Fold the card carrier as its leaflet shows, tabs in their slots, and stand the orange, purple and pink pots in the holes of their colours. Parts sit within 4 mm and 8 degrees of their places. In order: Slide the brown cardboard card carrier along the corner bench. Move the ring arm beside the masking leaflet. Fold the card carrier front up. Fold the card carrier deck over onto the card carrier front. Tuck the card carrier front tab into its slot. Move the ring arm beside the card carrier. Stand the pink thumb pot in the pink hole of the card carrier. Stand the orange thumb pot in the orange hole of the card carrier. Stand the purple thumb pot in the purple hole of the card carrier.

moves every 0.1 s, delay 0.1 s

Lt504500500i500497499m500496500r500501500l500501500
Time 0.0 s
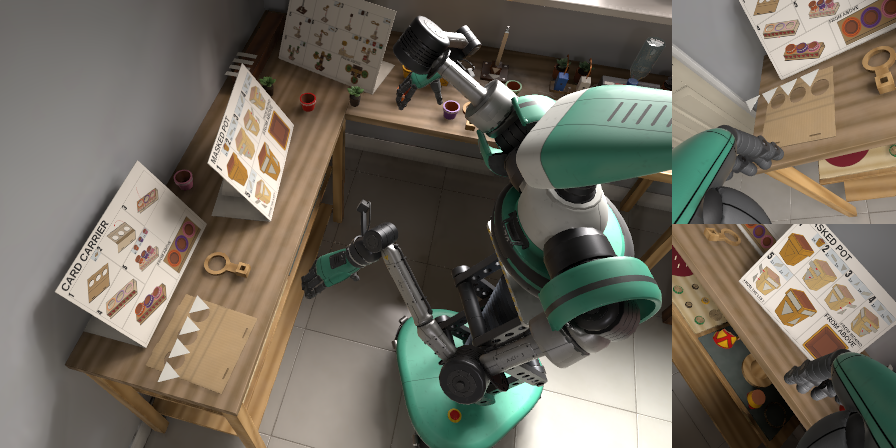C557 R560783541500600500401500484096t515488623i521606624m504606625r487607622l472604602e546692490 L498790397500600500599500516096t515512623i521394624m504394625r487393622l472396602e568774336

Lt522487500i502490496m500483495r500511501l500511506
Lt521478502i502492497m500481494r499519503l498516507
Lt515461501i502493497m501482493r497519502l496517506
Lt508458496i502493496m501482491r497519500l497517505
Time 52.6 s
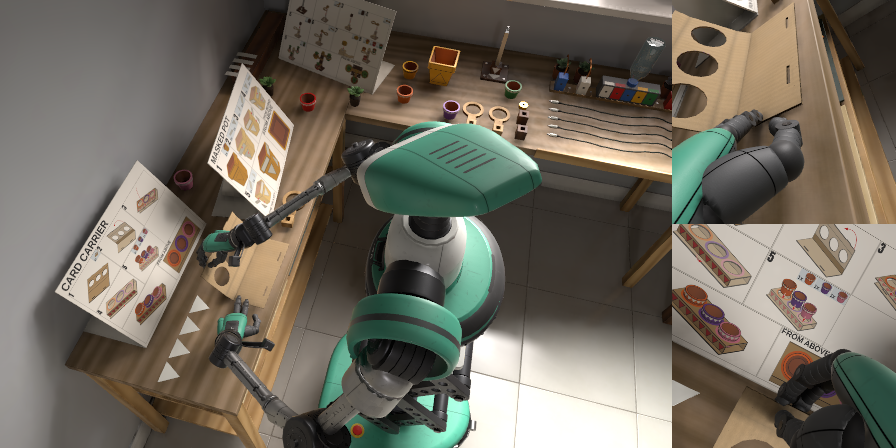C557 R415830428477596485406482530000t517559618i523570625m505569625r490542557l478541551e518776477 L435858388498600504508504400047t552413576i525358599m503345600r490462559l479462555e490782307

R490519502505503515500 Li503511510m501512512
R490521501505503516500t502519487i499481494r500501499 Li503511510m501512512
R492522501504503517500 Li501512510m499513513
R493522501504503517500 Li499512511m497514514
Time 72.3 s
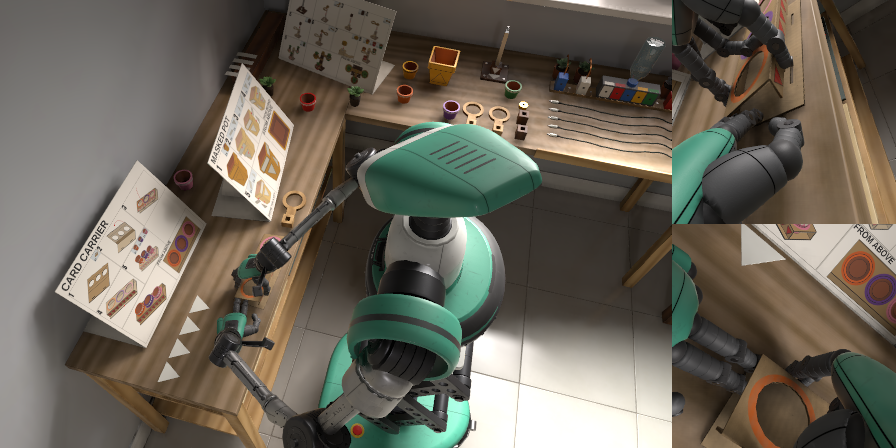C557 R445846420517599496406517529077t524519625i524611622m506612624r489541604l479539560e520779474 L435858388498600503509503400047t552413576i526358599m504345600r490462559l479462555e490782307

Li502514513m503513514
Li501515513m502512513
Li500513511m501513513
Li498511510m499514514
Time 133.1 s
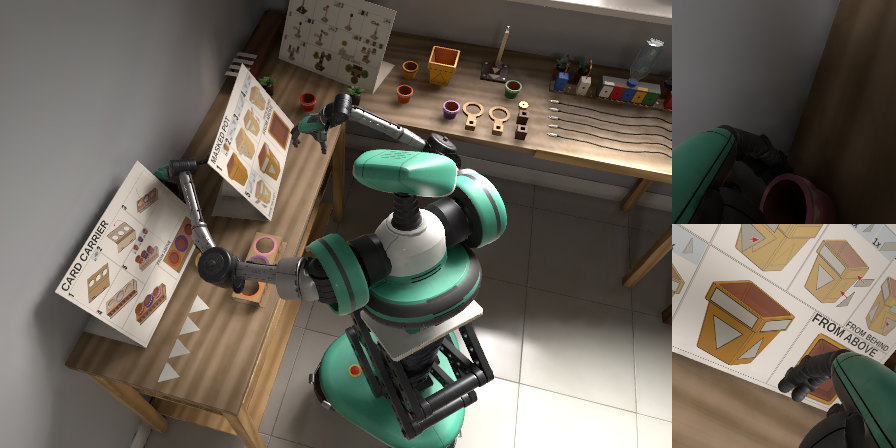C557 R478824535501600500407501537079t515500625i524594625m507594625r490540566l479540559e575813520 L371842505486598488561500421053t515487624i524420625m506419625r490460560l479460555e426806414

L500496500
L501490502501500499500r500499497l500499498
L502483507503500496500
L503477512506500492500
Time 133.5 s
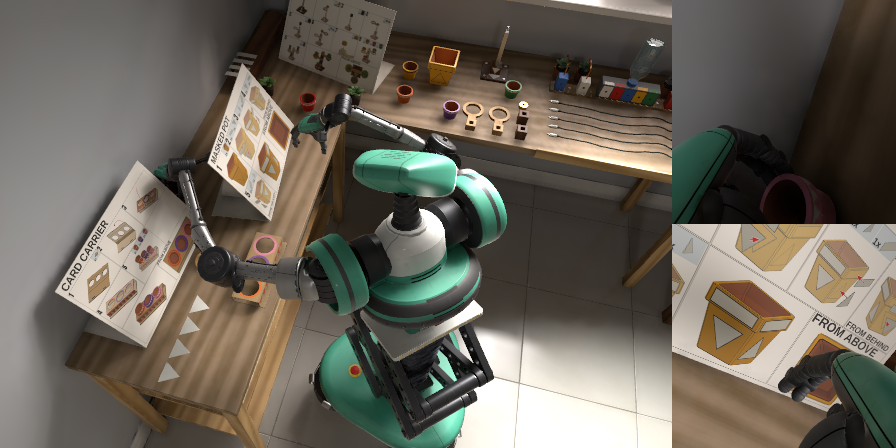C557 R478824535501600500407501537079t515500625i524594625m507594625r490540566l479540559e575813520 L371839506488599490561500421053t515487624i524420625m506419625r491459557l479460552e426805415

L504471512508501489500r499499499l500499499e501488511
L507464508508503488500e500486507
L508461504508505488500e500487505
L509463502508506489500e500489504
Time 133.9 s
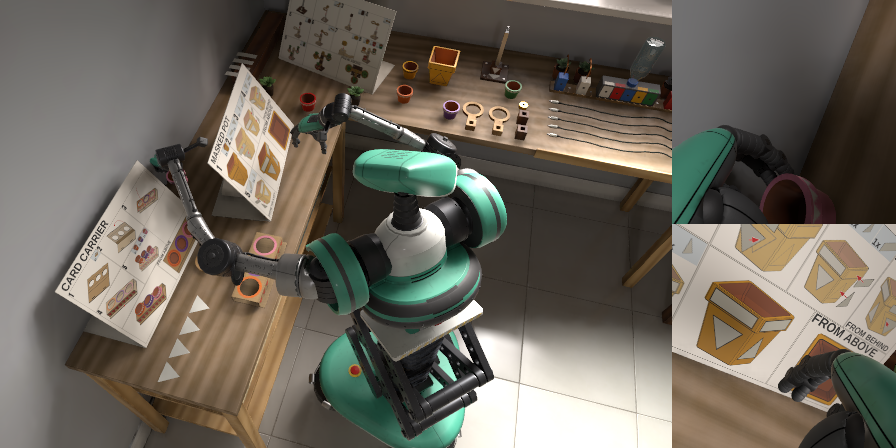C557 R478824535501600500407501537079t515500625i524594625m507594625r490540566l479540559e575813520 L374825510505600502558499418053t515487624i524420625m506419625r490458556l478459551e426800419

L511471497506506491500
L514481490504508495500
L519493479502511500500
L525500469500513503500
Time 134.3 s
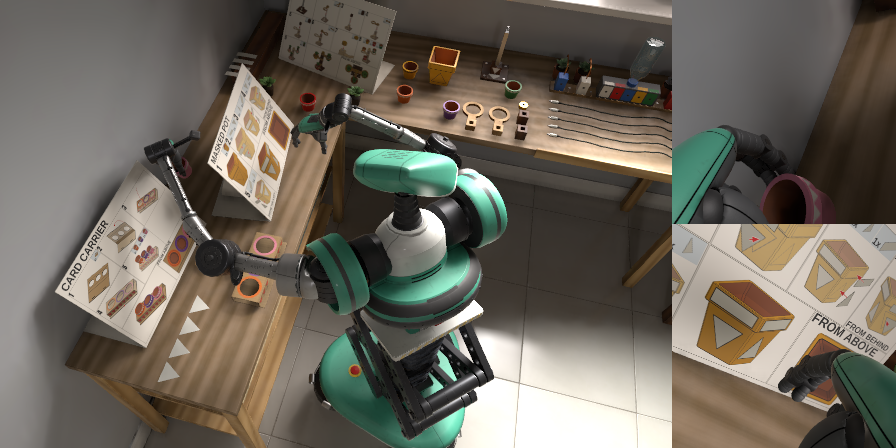C557 R478824536501600500407501537079t515500625i524594625m507594625r490540566l479540559e576813520 L381817507512599508547501412053t515487624i524420625m506419625r490458556l478459551e425799414

L530505462498515505500
L532507459498517506500
L533508458498518507500
L534508458498518507500
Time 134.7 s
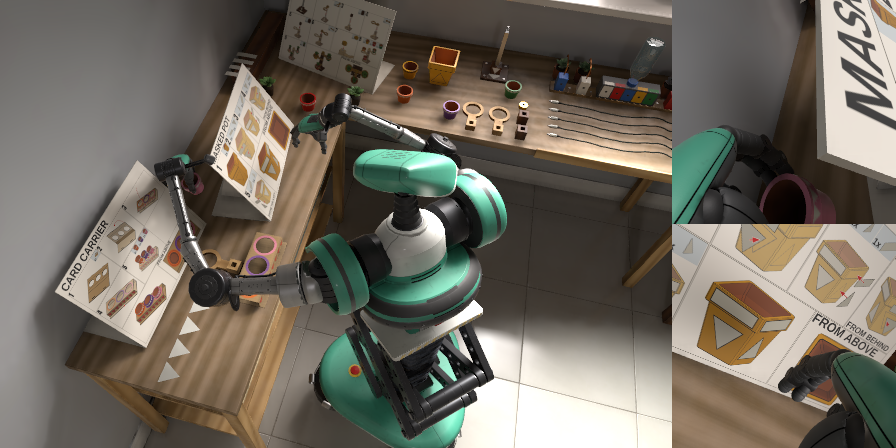C557 R478824535501600500407501537079t515500625i524594625m507594625r490540566l479540559e576813520 L394820491504600504526503403053t515487624i524420625m506419625r490458556l478459551e424800391

L534508458498518506500
L534508458498518506500
L533508461498518505500
L533507466498518505500e517468461
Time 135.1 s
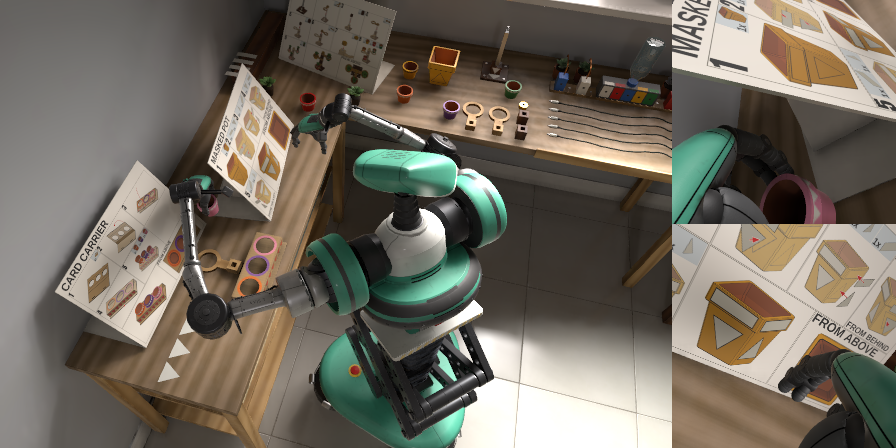C557 R478824535501600500407501537079t515500625i524594625m507594625r490540566l479540559e576813520 L408823474494600501500501400053t515487624i524420625m506419625r490458556l478459551e429788370

L531506473499518504500
L530504480500517502500
L529504485501517502500
L529504487501517502500
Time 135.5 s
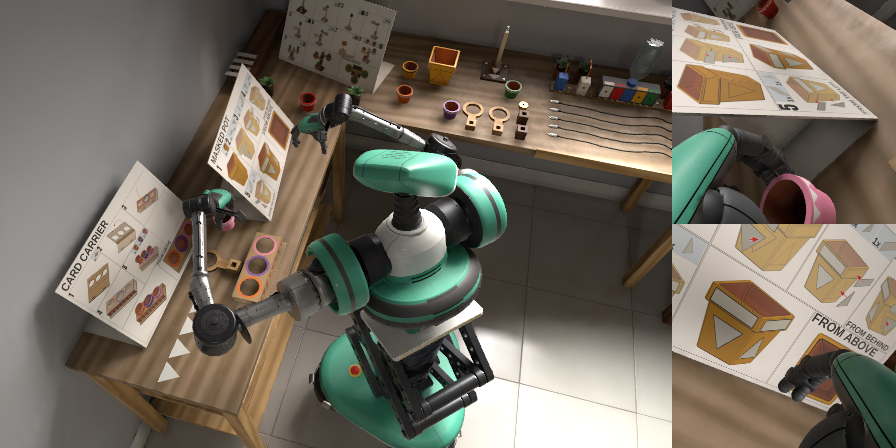C557 R478824536501600500407501537079t515500625i524594625m507594625r490540566l479540559e576813520 L422825465489599504472501404053t515487624i524420625m506419625r490458556l478459551e436779360

L529504488501517502500
L528503489501517501500
L528503489501517501500
L529504488500517502500
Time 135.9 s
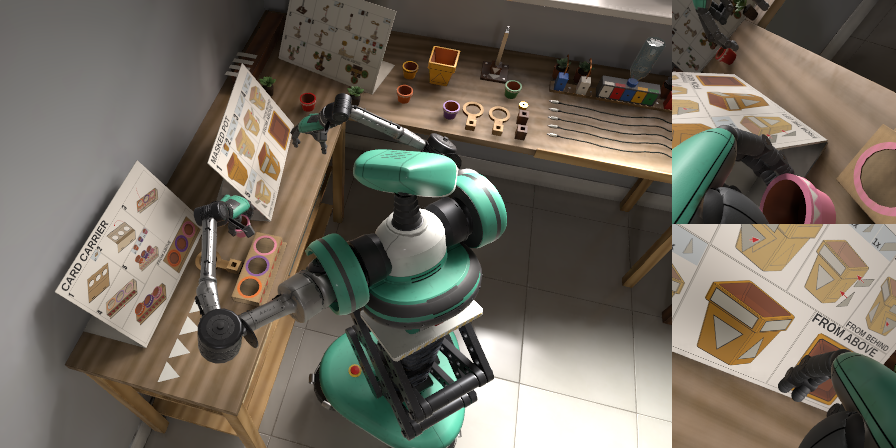C557 R478824535501600500407501537079t515500625i524594625m507594625r490540566l479540559e575813520 L434827460487599508449501414053t515487624i524420625m506419625r490458556l478459551e439777356

L528503488501517502500
L528503489501516502500
L523502491501514502500
L517502493500511501500
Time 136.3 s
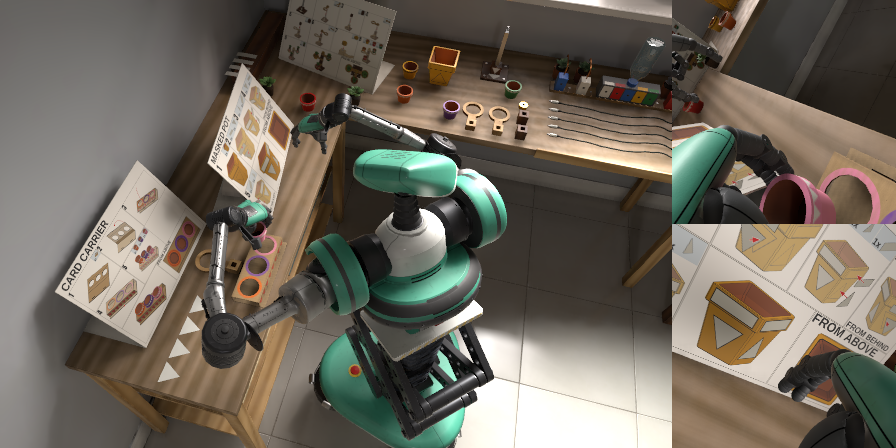C557 R478824535501600500407501537079t515500625i524594625m507594625r490540566l479540559e575813520 L444828457486598512433500426053t515487624i524420625m506419625r490458556l478459551e442776353

L510501495500506500500
L505500498
hold
L500500500
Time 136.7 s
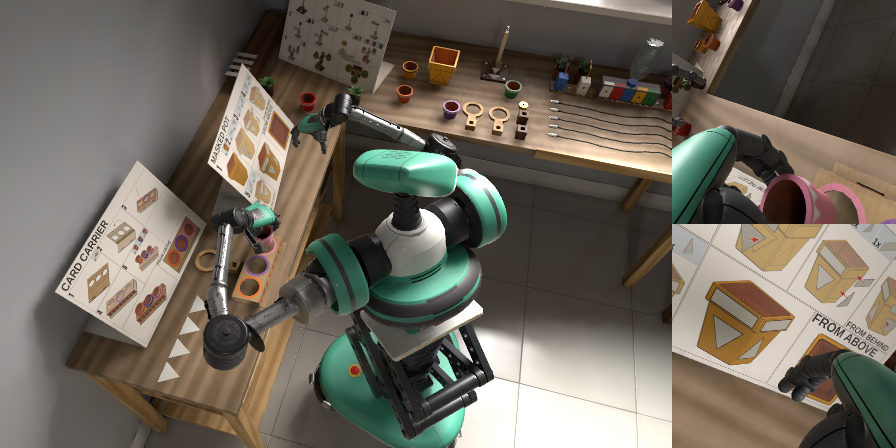C557 R478824535501600500407501537079t515500625i524594625m507594625r490540566l479540559e575813520 L447828456487598513429500430053t515487624i524420625m506419625r490458556l478459551e442775352

hold
L500504499
L499512499
L499519499500501500500t502485499r500499499
